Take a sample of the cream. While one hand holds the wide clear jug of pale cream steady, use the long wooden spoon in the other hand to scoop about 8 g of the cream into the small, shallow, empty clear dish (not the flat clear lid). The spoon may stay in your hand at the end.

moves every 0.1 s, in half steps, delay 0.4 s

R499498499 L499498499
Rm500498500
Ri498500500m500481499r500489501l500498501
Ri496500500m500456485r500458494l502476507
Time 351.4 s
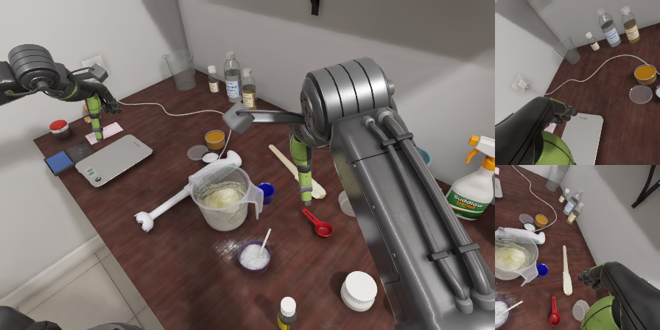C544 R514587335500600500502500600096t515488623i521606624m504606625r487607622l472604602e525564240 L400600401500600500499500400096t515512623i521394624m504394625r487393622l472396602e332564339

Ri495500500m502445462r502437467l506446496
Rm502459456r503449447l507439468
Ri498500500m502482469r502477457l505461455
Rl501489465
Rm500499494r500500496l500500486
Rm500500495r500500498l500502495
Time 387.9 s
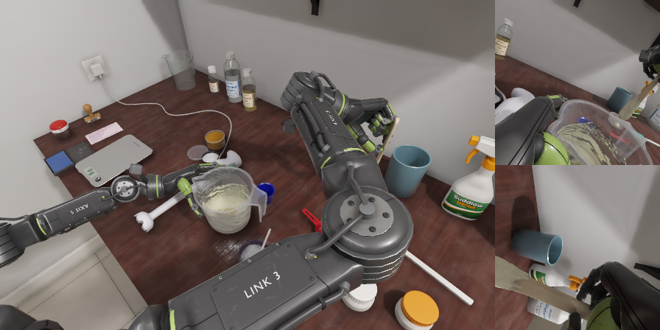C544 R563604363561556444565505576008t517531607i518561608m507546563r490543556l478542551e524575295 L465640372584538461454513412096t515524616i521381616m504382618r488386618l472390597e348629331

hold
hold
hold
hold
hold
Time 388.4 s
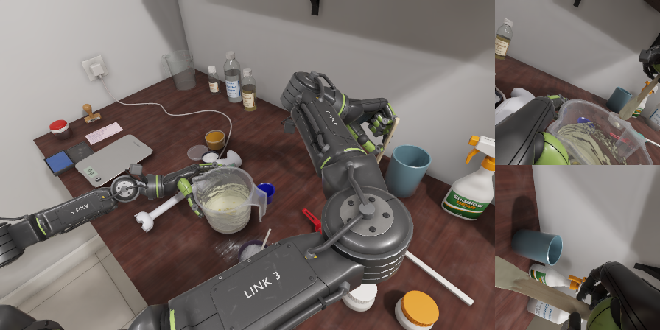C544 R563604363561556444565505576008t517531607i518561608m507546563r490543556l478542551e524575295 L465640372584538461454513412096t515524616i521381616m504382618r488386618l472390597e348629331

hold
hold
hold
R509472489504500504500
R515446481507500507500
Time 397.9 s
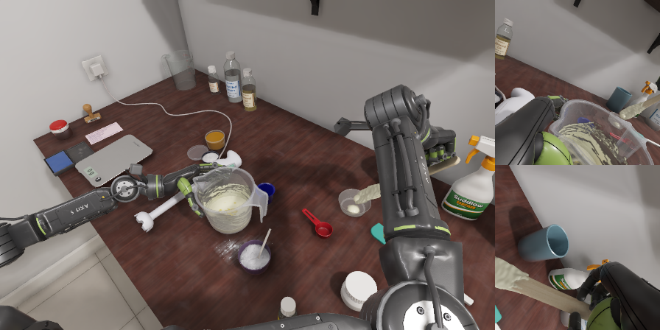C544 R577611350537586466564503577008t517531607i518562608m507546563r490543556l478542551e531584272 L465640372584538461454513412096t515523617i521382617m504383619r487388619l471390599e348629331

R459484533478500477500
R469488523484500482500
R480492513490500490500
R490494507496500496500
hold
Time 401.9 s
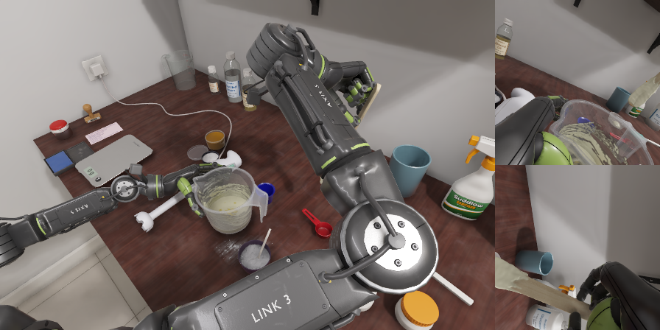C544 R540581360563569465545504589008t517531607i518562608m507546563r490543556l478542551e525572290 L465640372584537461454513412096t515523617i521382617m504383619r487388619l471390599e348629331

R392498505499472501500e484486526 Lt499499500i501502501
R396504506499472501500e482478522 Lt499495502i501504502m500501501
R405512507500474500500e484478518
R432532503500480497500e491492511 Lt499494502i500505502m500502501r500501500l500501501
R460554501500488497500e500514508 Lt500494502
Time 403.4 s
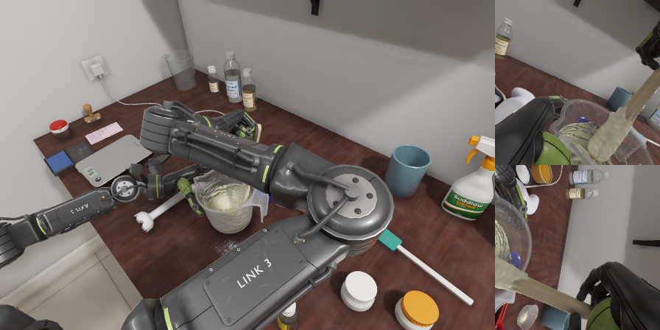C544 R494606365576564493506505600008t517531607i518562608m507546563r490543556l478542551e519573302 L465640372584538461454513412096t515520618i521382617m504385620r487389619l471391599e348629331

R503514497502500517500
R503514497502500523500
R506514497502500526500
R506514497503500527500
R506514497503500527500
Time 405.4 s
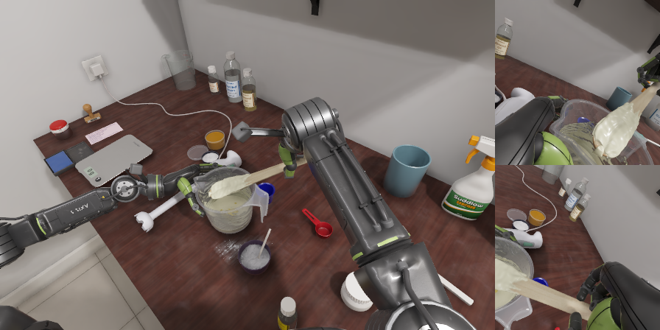C544 R513613363491600501504499600008t517531607i518562608m507546563r490543556l478542551e532586267 L465640372584538461454513412096t515521618i521382617m504385620r487389619l471391599e348629331

hold
Lt500499500i500504502
Lt500497501i500506502
Li500506503
Lt499496502i501507503m500501501r500501501l500501500
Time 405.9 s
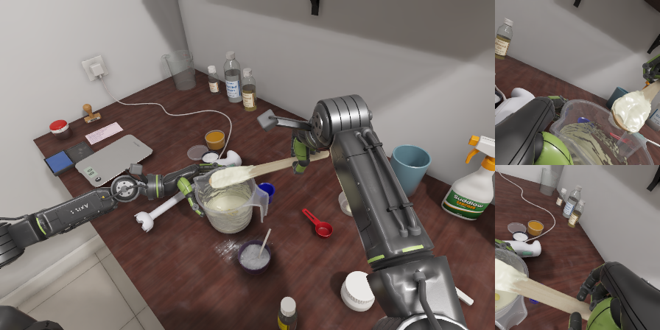C544 R515611363483599502504499600008t517531607i518562608m507546563r490543556l478542551e532586266 L465640372584538461454513412096t515521618i521383617m504385620r487389619l471391599e348629331

hold
R496494498499500499500
R489482500499502487500 Lt500496501i500505502
R479470501499504476500 Lt500497501
R470462500498504469500 Lt500498501i500504502m500499500
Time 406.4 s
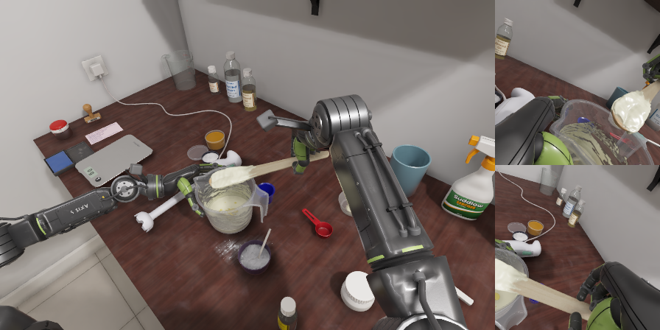C544 R515611362484599502504499600008t517531607i518562608m507546563r490543556l478542551e532586266 L465640372584537461454513412096t515521618i521383618m504386620r487389619l472392600e348629331

R469458499497504465500 Lt500499500
R467458500497502462500
R467458500497502462500 Lt500499500i500504502m500499499
R467458500497504462500
R467462500497504462500e483468552 Lt500497501i500505502m500501499
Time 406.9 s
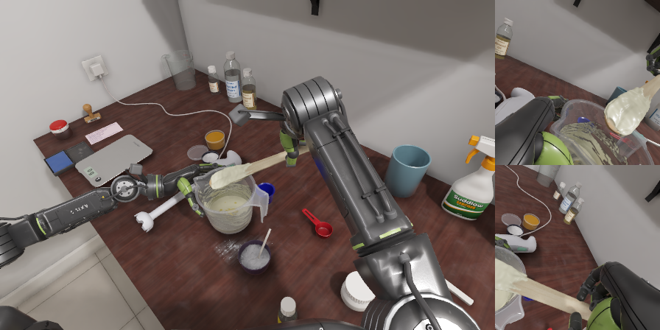C544 R511604363506600500506500600008t517531607i518562608m507546563r490543556l478542551e531583273 L465640372584538461454513412096t515521618i521383617m504386621r487390620l471392599e348629331

R463472502497502462500e478466553 Lt500495502i500506503
R458480501497502462500 Lm500501501
R452494501497502462500
R449504501497500462500 Lt499497501
R448510502496500463500 Lt499498501i500505502
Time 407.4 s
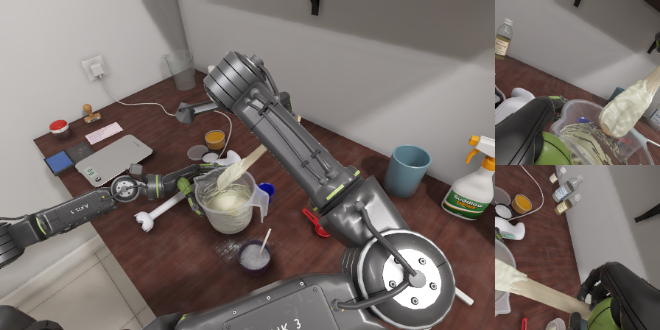C544 R503593364541591496509500600008t517531607i518562608m507546563r490543556l478542551e527575287 L465640372584538461454513412096t515521618i521383618m504386620r487390620l471392599e348629331

R449516504497500465500e461472555 Lt500499500m500499500
R458530501498500472500e467474541 Lt500499500i500504502
R469540499498500480500t501506495e473480530 Lt500499500m500499499
R482548498498500486500e481486521 Li501503501
R490550498e488498514
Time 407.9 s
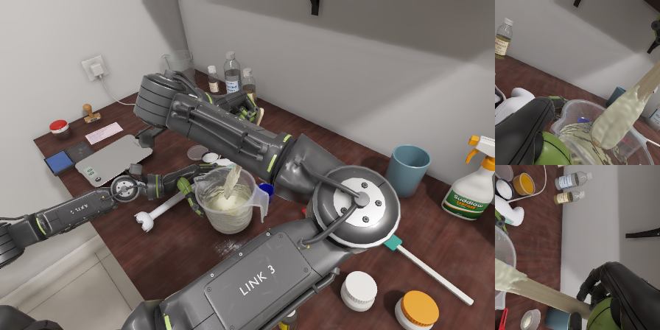C544 R491595365570571493509500600008t517531607i518562608m507546563r490543556l478542551e518569303 L465640372584537461454513412096t515521618i521383618m504386621r487390620l471392599e348629331

R493544498500500497500e495508510 Li501504502
R499534499500500500500e500514506 Lt499496502i500505503m500501501
R500526497500500503500e504510499 Lt499495502i500506503
R504520496501500507500e510512490 Lm500502501r500501500l500501501
R513514496501500516500 Lt500496501i500505502
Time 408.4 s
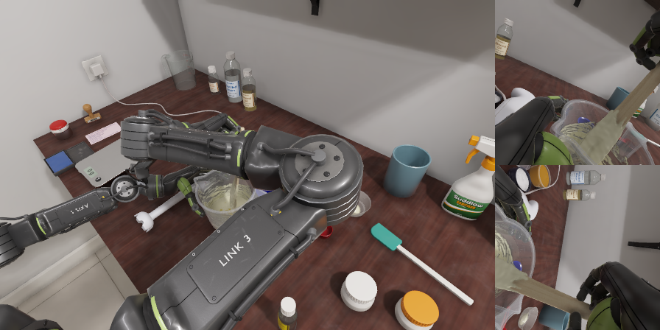C544 R487607365578562492510500600008t517531607i518562608m507546563r490543556l478542551e513566309 L465640372584538461454513412096t515521618i521383617m504385620r487390620l471392599e348629331

R521512496502500523500 Lt500497501
R524514497502500526500 Lt500498500i500504502
R524516497503500527500 Lt500499500m500499500
R526516495503500527500
R526514495503498527500
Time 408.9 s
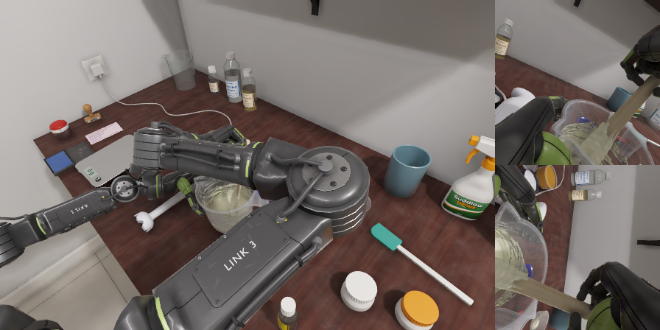C544 R490613365571570493510500600008t517531607i518562608m507546563r490543556l478542551e518570305 L465640372584538461454513412096t515520618i521383618m504387621r487391620l471393600e348629331

R528508495503498530500
R530500494503500530500 Lt500499501
R531486495503500530500
R534478496503500533500
R537482496503500535500 Li501503501
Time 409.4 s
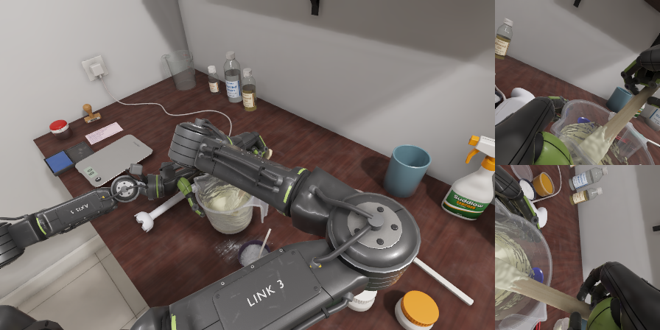C544 R497619364550586495509500600008t517531607i518562608m507546563r490543556l478542551e526577290 L465640372584538461454513412096t515521618i521383618m504386621r487391620l471393600e348629331

R540488496503500535500
R541488494504500537500
R541484494504500537500
R538478494504500537500
R537474496504500534500
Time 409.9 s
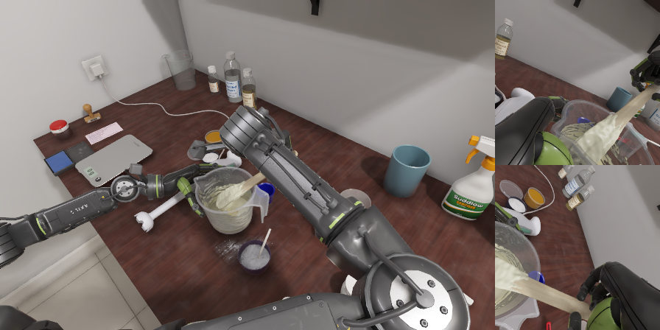C544 R506616364521598498509500600008t517531607i518562608m507546563r490543556l478542551e531582275 L465640372584538461454513412096t515521618i521383618m504386621r487391620l471393600e348629331

R528478495502500526500
R517484495501500516500
R506490497501500507500
hold
hold
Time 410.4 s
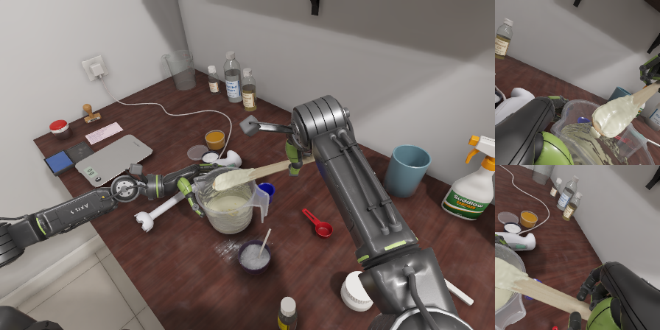C544 R515612363491600501510499600008t517531607i518562608m507546563r490543556l478542551e532585267 L465640372584538461454513412096t515521618i521383618m504386621r487391620l471393600e348629331

hold
hold
hold
hold
hold
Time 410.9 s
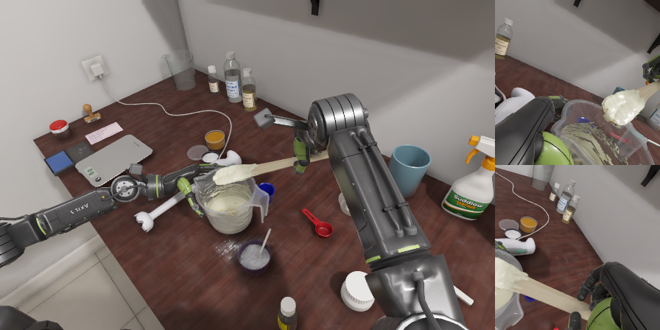C544 R516611362486599502510499600008t517531607i518562608m507546563r490543556l478542551e532586266 L465640372584538461454513412096t515521618i521383618m504386621r487391620l471393600e348629331

hold
hold
hold
hold
hold
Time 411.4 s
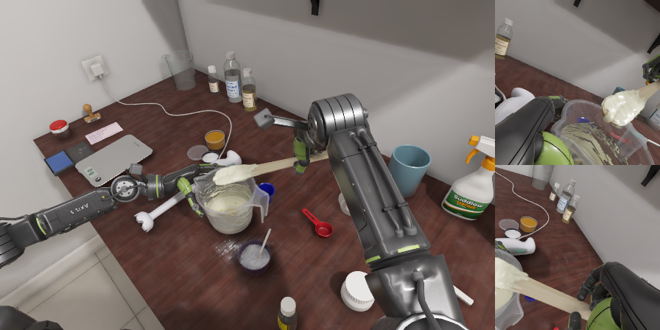C544 R516611362486599502510499600008t517531607i518562608m507546563r490543556l478542551e532586266 L465640372584538461454513412096t515521618i521383618m504386621r487391620l471393600e348629331

hold
hold
hold
hold
hold
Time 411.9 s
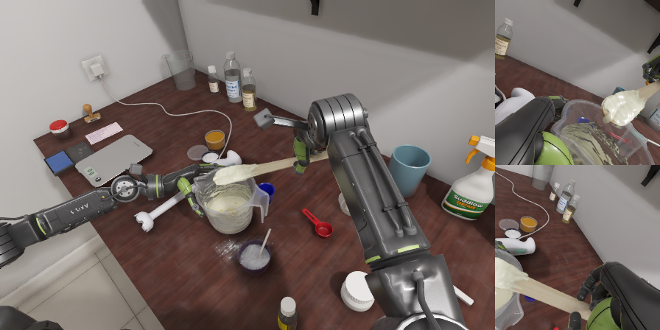C544 R516611362486599502510499600008t517531607i518562608m507546563r490543556l478542551e532586266 L465640372584538461454513412096t515521618i521383618m504386621r487391620l471393600e348629331

hold
hold
hold
hold
hold
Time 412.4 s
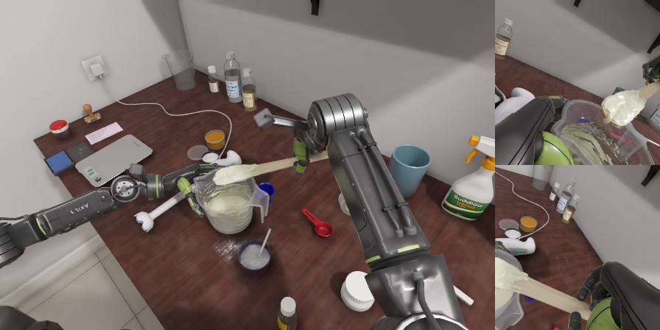C544 R516611362486599502510499600008t517531607i518562608m507546563r490543556l478542551e532586266 L465640372584538461454513412096t515521618i521383618m504386621r487391620l471393600e348629331

hold
hold
hold
hold
hold
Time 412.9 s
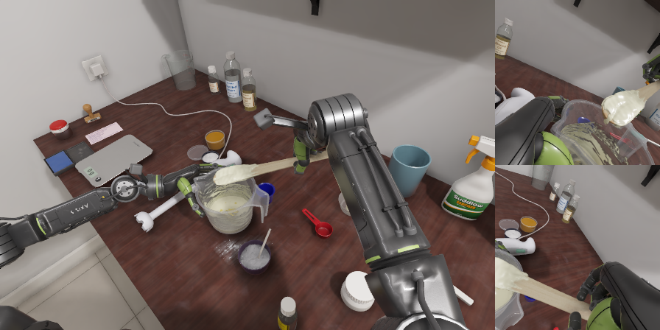C544 R516611362486599502510499600008t517531607i518562608m507546563r490543556l478542551e532586266 L465640372584538461454513412096t515521618i521383618m504386621r487391620l471393600e348629331

hold
hold
hold
hold
hold
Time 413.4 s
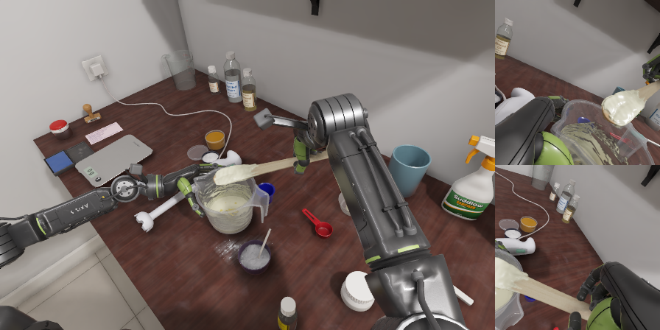C544 R516611362486599502510499600008t517531607i518562608m507546563r490543556l478542551e532586266 L465640372584538461454513412096t515521618i521383618m504386621r487391620l471393600e348629331

Rt500505496i502492496
hold
hold
hold
hold
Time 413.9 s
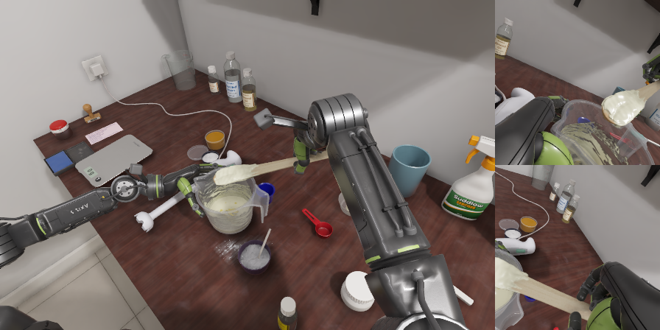C544 R516611362486599502510499600008t517531607i518562608m507546563r490543556l478542551e532586266 L465640372584538461454513412096t515521618i521383618m504386621r487391620l471393600e348629331

hold
hold
hold
hold
hold
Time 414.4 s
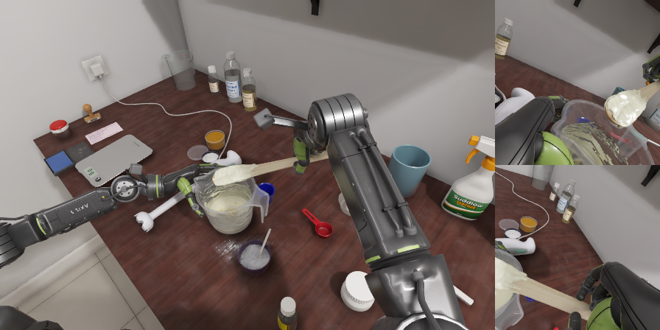C544 R516611362486599502510499600008t517531607i519562608m507546563r490543556l478542551e532586266 L465640372584538461454513412096t515521618i521383618m504386621r487391620l471393600e348629331

hold
R496494498499500499500
R487484498498500489500
R479472501499500479500
R470462500498500469500
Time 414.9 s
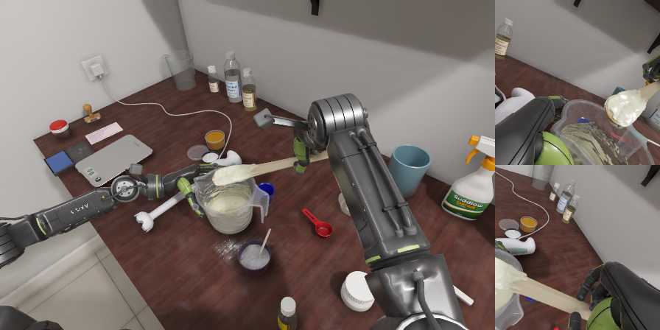C544 R516611362486599502510499600008t517531607i519562608m507546563r490543556l478542551e532586266 L465640372584538461454513412096t515521618i521383618m504386621r487391620l471393600e348629331

R466456499497500465500
R463456499497500462500
R465458500497500462500e489464543
R465458500497500462500
R465458500497500462500 Lt500497501i500504502
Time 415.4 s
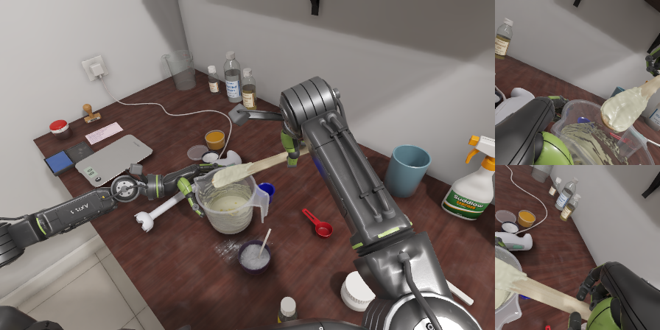C544 R511604363507600499509500600008t517531607i519562608m507546563r490543556l478542551e531582272 L465640372584538461454513412096t515521618i521383618m504386621r487391620l471393600e348629331

R462470500496500463500 Lt500494502i500506503m500501500
R458482501496500463500 Lt500493502
R452496501497500462500 Li500507503m500502500
R450506503497500462500
R450512503497500465500 Li500507503
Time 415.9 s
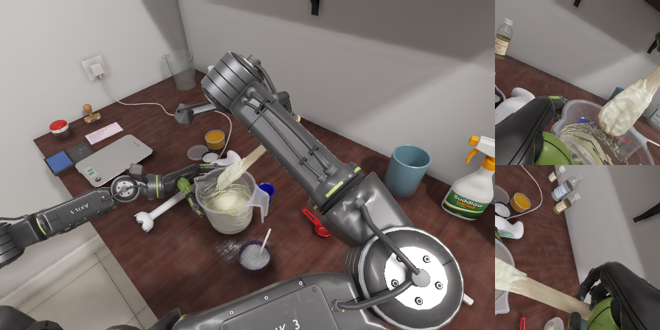C544 R503593364542591496509500600008t517531607i519562608m507546563r490543556l478542551e527572286 L465640372584538461454513412096t516521619i521383618m504386621r487391620l471393600e348629331

R455516501497500467500e464476553
R462530500497500473500e466482546
R472542499498500480500e473492536
R483550499499500487500e481494523
R490550498500500492500e487500518
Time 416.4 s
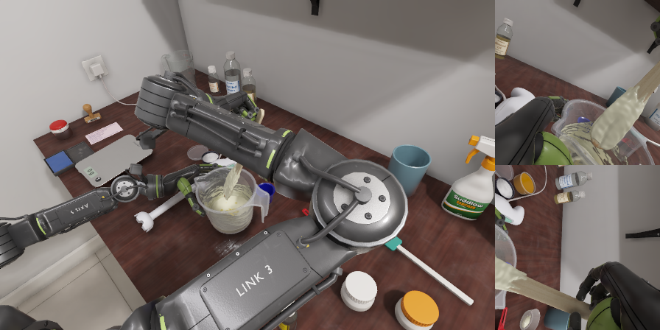C544 R492595365570571493509500600008t517531607i519562608m507546563r490543556l478542551e518565301 L465640372584538461454513412096t516519619i521383618m504388621r487391620l471393600e348629331

R494540497
R497534497
R499526499500500503500 Lt499496501
R503520497500500506500
R510516496501500513500
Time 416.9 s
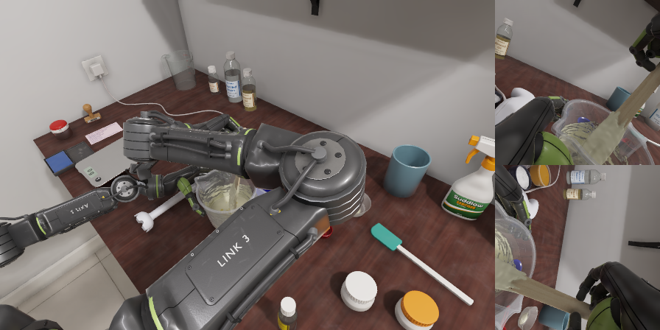C544 R488607365578562493509500600008t517531607i519562608m507546563r490543556l478542551e513564308 L465640372584538461454513412096t516519619i521383618m504388621r487391620l471393600e348629331

R517514495502500520500
R521512496502500526500
R524514497502500528500
R524518497502500528500t501506496i500493497
R524516497503500527500
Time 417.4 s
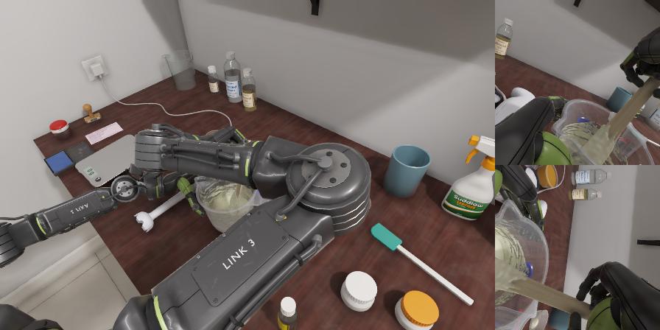C544 R490614365572569493510500600008t517531607i519562608m507546563r490543556l478542551e517568304 L465640372584538461454513412096t516519619i521383618m504388621r487391620l471393600e348629331

R524508497503500527500
R526500495505500528500
R528486495505500528500
R533476494503500530500
R536480494503498533500
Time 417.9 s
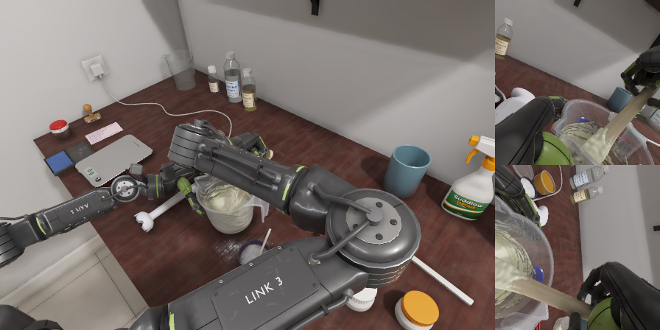C544 R497619364552585494510501600008t517531607i518561607m507546563r490543556l478542551e526575291 L465640372584538461454513412096t515519619i520383618m504388621r487391620l471393600e348629331

R538488494503498535500 Lt498496501i501507503m500501501
R538492497504500537500
R537498496504500537500
R536504494503500538500
R531508495503500538500
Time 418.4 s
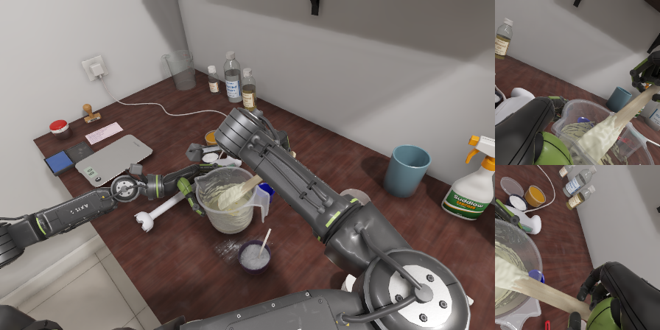C544 R505616363524597498509500600008t518531607i518561608m507546563r490543556l478542551e531581275 L465640372584538461454513412096t515519619i521383618m504388621r487391620l471393600e348629331

R530504497503500535500
R530498497503500533500
R524490497503500524500
R516486496502500514500
R507488496501500507500
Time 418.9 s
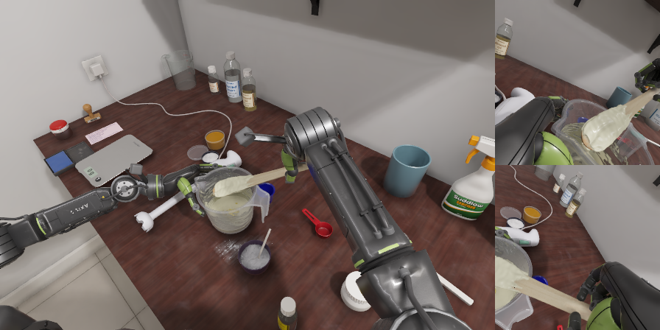C544 R514618362489599501509500600008t518531607i518561608m507546563r490543556l478542551e532586265 L465640372584538461454513412096t515519619i521383618m504388622r487391620l471393600e348629331

hold
hold
Lt500496501m500502500
hold
hold
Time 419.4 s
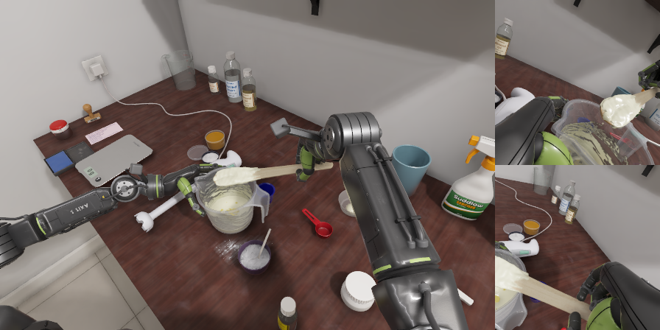C544 R518616362475597503509499600008t518531607i518561608m507546563r490543556l478542551e532587263 L465640372584538461454513412096t515519619i521383618m504388622r487391620l471393600e348629331

hold
R499500499
hold
hold
R496496498
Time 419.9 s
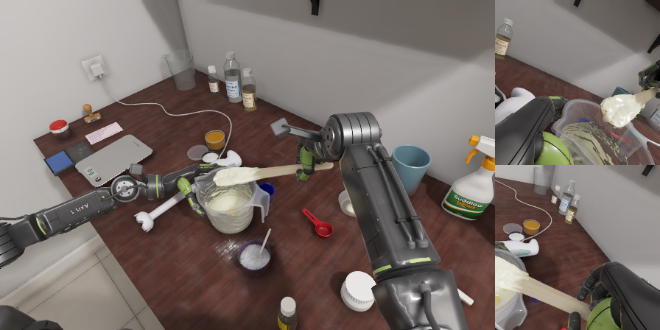C544 R518616362476597503509499600008t518531607i518561608m507546563r490543556l478542551e532587263 L465640372584538461454513412096t515519619i521383618m504388621r487391620l471393600e348629331

hold
hold
hold
hold
hold
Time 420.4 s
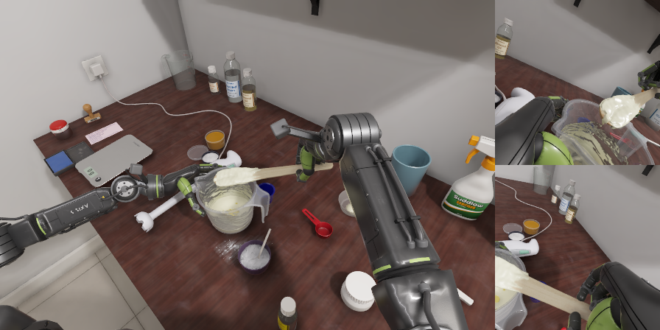C544 R517617362476597503509499600008t518531607i518561608m507546563r490543556l478542551e532587263 L465640372584538461454513412096t515519619i521383618m504388621r487391620l471393600e348629331

hold
Lt499498501i500504502m500501501
Lt500499500i500501500m500501500
Lt500502499i500498499m500498499r500498499l500498499
Lt501504498i500496497m500496497r500496497l500496497
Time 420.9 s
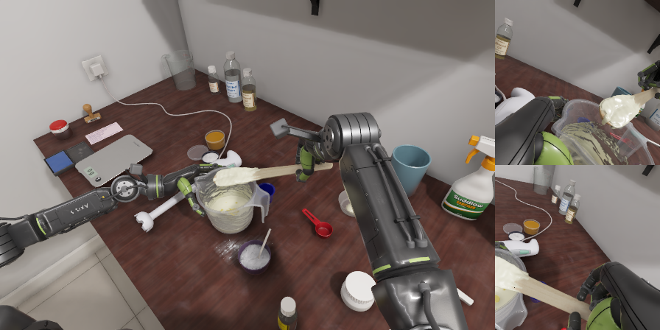C544 R517617362476597503509499600008t518531607i518561608m507546563r490543556l478542551e532587263 L465640372584538461454513412096t515519619i521383618m504388621r487391620l471393600e348629331

Lt504508495i500493494m500492494r500488492l500490491
Lt500514490i500488489m500487490r500485489l499487488
Lt498512490i500491492m500488492
Lm500490493r500491493l498491491
Lt499503496r500494495
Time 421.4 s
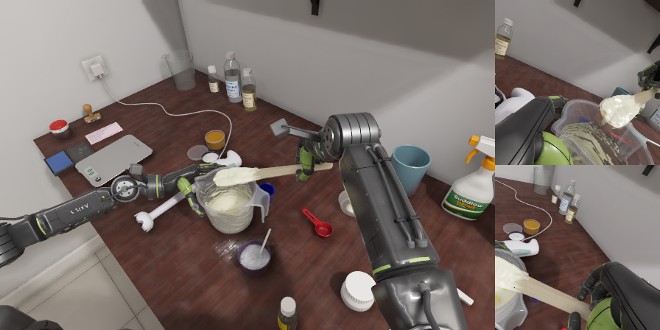C544 R517617362476597503509499600008t518531607i518561608m507546563r490543556l478542551e532587263 L465640372584538461454513412096t517524617i521379615m504384618r487386617l471389597e348629331

hold
hold
hold
L493494501
L479490506
